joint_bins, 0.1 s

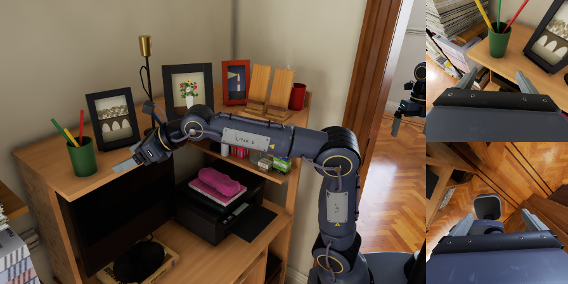R joints -12 12 10 73 -21 102 19, 420 -201 505, 0 0 -100, 0 -100 0, 110. L joints 50 -9 -21 70 -9 40 -1, 165 757 605, 24 82 -53, 96 -28 0, 88. Torso joints 548. Camera -558 597 1034, 88 -7 -48, -9 -100 -1

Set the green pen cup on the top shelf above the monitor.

done
